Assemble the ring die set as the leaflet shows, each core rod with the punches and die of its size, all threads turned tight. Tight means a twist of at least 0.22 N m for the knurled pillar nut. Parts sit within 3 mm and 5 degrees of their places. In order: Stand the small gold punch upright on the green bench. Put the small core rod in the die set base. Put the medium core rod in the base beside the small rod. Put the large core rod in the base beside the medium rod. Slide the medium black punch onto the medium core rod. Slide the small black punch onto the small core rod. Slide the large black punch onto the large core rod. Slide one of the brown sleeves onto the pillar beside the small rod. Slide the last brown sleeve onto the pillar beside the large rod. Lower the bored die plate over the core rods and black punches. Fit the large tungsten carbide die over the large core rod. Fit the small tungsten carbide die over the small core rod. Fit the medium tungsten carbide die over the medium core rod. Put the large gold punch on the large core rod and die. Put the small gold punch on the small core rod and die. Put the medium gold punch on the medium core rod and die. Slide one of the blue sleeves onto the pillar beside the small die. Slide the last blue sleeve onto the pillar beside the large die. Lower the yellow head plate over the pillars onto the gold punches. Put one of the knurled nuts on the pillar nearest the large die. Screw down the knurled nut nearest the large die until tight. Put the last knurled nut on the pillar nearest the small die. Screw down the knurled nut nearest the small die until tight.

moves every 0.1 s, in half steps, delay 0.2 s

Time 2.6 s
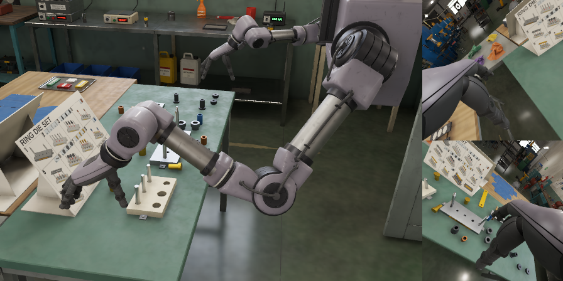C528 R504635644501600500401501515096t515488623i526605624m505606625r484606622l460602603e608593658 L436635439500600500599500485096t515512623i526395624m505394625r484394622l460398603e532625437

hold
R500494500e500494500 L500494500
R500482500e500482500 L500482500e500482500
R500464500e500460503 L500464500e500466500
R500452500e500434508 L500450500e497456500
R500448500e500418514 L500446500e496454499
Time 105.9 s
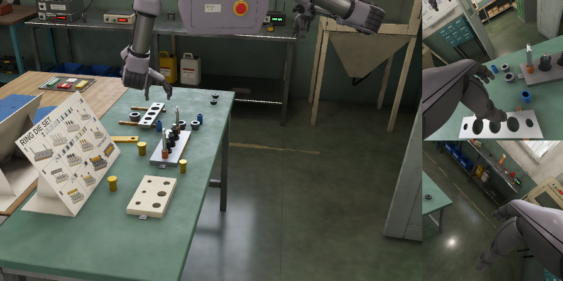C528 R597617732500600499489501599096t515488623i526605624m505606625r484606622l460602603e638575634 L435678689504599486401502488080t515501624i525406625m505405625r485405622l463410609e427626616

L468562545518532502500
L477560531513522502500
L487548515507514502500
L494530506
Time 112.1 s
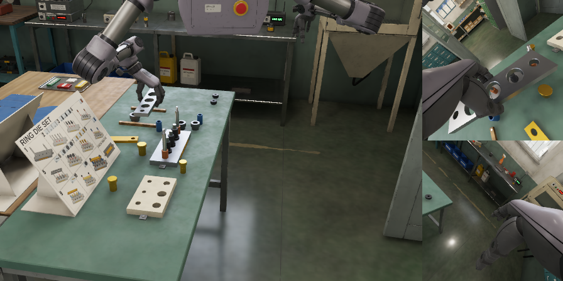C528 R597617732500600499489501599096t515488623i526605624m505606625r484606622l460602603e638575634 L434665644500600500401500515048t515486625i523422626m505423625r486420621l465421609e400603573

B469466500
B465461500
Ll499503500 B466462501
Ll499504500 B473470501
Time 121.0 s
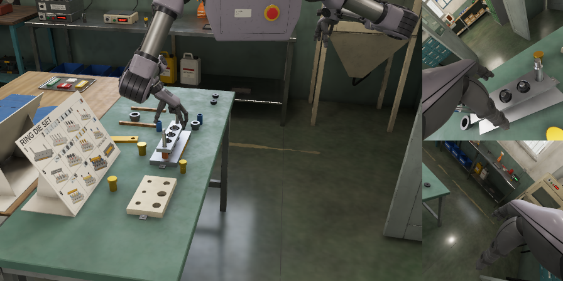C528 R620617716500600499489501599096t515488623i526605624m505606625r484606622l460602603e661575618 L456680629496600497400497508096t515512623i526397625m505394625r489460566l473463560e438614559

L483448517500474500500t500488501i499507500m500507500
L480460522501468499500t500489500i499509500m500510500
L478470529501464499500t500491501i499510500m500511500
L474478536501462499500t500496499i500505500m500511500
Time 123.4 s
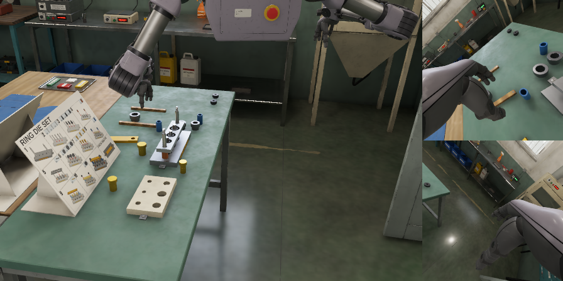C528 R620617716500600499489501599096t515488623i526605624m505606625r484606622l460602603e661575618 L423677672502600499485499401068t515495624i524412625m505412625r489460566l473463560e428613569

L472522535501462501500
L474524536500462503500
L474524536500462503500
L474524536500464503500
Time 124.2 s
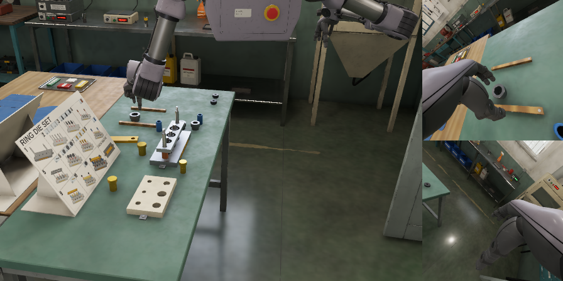C528 R620617716500600499489501599096t515488623i526605624m505606625r484606622l460602603e661575618 L413685686501600499535499406068t515495624i524412625m505412625r489460566l473463560e442624586

L478536529500472503500
L484536524501484501500
L490524513
hold
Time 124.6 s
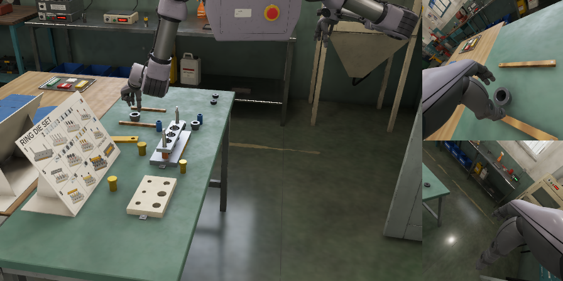C528 R620617716500600499489501599096t515488623i526605624m505606625r484606622l460602603e661575618 L407693694500600500558500418068t515495624i524412625m505412625r489460566l473463560e447626598

hold
hold
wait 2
L501520499t500496500i500503500m500503500
L503540500500498500500t500494500i500505500m500505500
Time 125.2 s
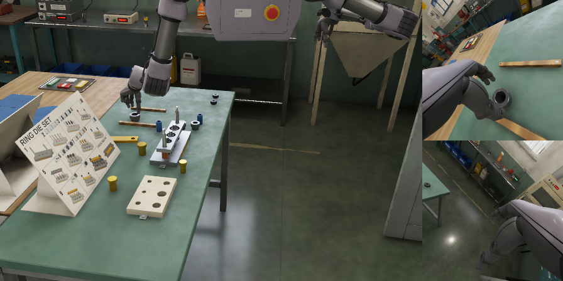C528 R620617716500600499489501599096t515488623i526605624m505606625r484606622l460602603e661575618 L406695695500600500559500419068t515495624i524412625m505412625r489460566l473463560e448626601

L503542500m500505500
L501530501t500495500i500505500m500505500
L500516500t500496500i500505500m500505500
Lt500496500i500505500m500505500
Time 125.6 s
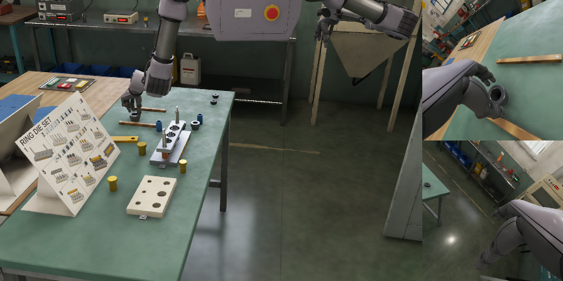C528 R620617716500600499489501599096t515488623i526605624m505606625r484606622l460602603e661575618 L407701695500600500560500420059t515490624i524416625m505416625r489460566l473463560e449626604

Lt500496500i500505500m500505500
L499500499t500496500i500505500m500505500
Lt500496500i500505500m500502500
Lt500501500i500501500
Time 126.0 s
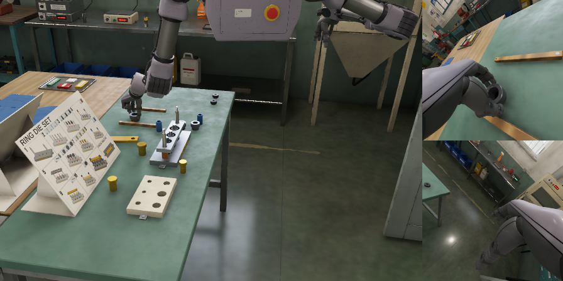C528 R620617716500600499489501599096t515488623i526605624m505606625r484606622l460602603e661575618 L407703695500600500560500420048t515485624i523422625m505422625r489460566l473463560e450626605

Lt500490498i500505499m500505498r500500499l500500499
Lt501478496i499510498m500511497r500500497l500500497
L500494500t502470492i499515497m500515496
L500486500r500500497l500500497
L500466500500498500500t503471492i499517497m500516496r500500497l500500498
L499446501500496500500m500516495l500500498
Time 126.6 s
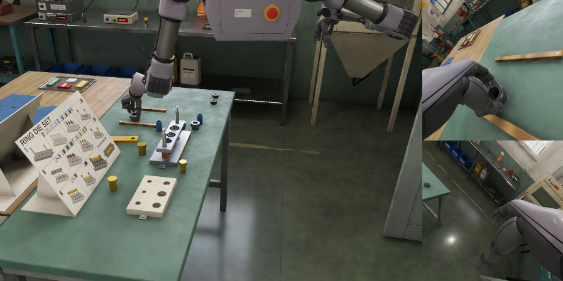C528 R620617716500600499489501599096t515488623i526605624m505606625r484606622l460602603e661575618 L407703695500600500560500420042t515481624i523424625m505424625r489460563l473463557e450626604

L500426500500490500500r500500497l500500498
L501410496500484500500
L504404490500480500500r500499497l500499498
L507402485499480501500
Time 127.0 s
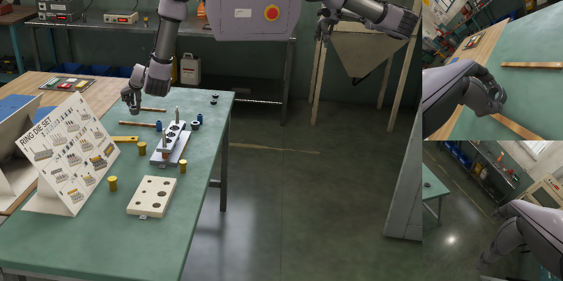C528 R620617716500600499489501599096t515488623i526605624m505606625r484606622l460602603e661575618 L407693695500600500562500422042t515482624i523425626m505425625r489460561l473463555e449626600

L509406480499480501500
L512412478500482500500r500499498l500499498
L512426478500486500500
L512442478499490499500
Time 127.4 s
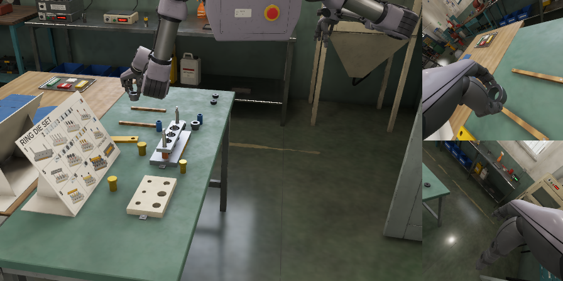C528 R620617716500600499489501599096t515488623i526605624m505606625r484606622l460602603e661575618 L409672691500600500574500433042t515482624i523425626m505425625r488459558l473462553e448626595

L506466486499494499500
Lr500499500l500499500
L500496500
hold
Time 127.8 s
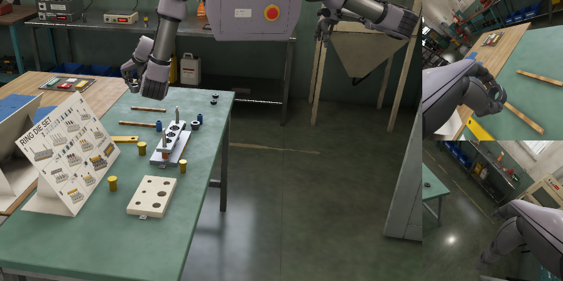C528 R620617716500600499489501599096t515488623i526605624m505606625r484606622l460602603e661575618 L411662687500600500578500438042t515482624i523425626m505425625r488458556l472461551e447626592

hold
L499498501 B500494505
B499485514
Lt504470491 B499473524
B499462533
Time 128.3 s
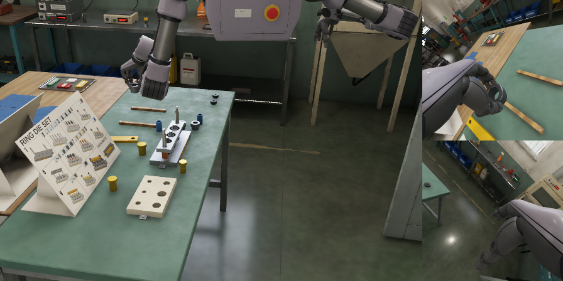C528 R620618716500600499489501599096t515488623i526605624m505606625r484606622l460602603e661575619 L411662686500600500578500438042t515482624i523425626m505425625r488457556l472460551e448626592

B499452541
B499443549
B499436555
B499433559
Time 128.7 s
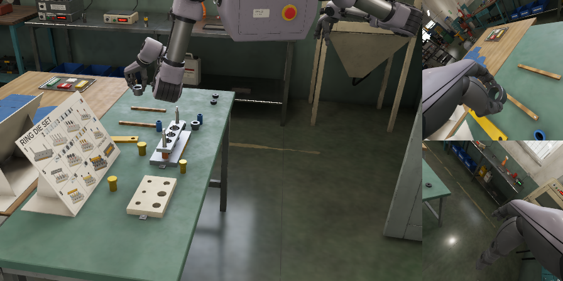C528 R623618725500600499480501598096t515488623i526605624m505606625r484606622l460602603e673575632 L417662677500600500583500445041t515481624i523425626m505425625r488457556l472460551e462626586

B500431561
B500431561
B500433559
B499436556
